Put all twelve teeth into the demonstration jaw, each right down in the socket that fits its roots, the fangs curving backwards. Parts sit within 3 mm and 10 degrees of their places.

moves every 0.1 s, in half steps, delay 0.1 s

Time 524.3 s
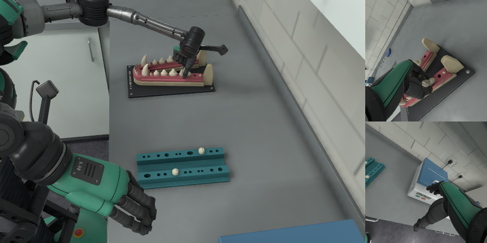C545 R474618319499600500600501496096t515488623i521606624m504606625r487607622l472604602e400616269 L506682496482598499500499400010t515471625i516436626m507456566r490459559l478459554e434621495

L501456488500504500500t500502500m500500502r500502503e500478504
L503446478500510500500i500499500m500500502r500501503l501501503
L506452466500522502500m500500502l500500502
L504470460500532502500m500500502r500500502
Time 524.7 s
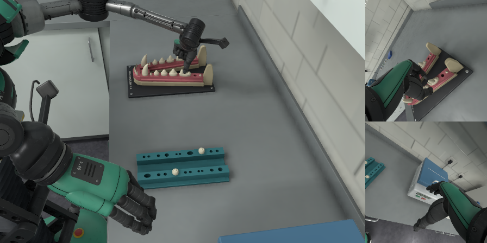C545 R474618319499600500600501496096t515488623i521606624m504606625r487607622l472604602e400616269 L506673493482598500495499400015t515474625i515433626m507456569r490461563l479461558e434617496

L506482458502538502500m499500502l500500501
L506488462502540502500m499500502r500499502
L506492464500540502500m500500502
L504492464500538502500m500500502
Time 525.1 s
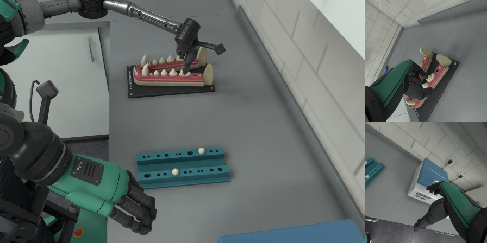C545 R474618319499600500600501496096t515488623i521606624m504606625r487607622l472604602e400616269 L508670485481598506468500405015t515474625i515432626m506456572r490460565l479461559e433615497

L504492462500538502500m500500502
L504494462502538502500m500500502e498490504
L506496464502538500500
L506494464500538500500
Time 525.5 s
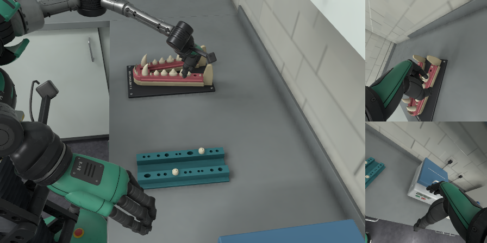C545 R474618319499600500600501496096t515488623i521606624m504606625r487607622l472604602e400616269 L509669477482598512444500417014t515474625i515432626m506457574r490460566l479461560e432614498

L504496464500538502500
L504496462502538502500
L504498462502538500500
L506496462502538500500
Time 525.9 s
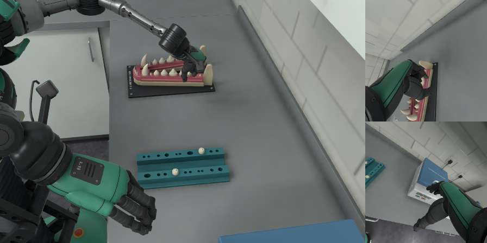C545 R474618319499600500600501496096t515488623i521606624m504606625r487607622l472604602e400616269 L510668470485597517424499436015t515474625i515432626m506457574r490460566l479461560e431614499

L504496464502538500500
L504498462502538500500
L504498464500538500500e496492504
L504498464500538502500
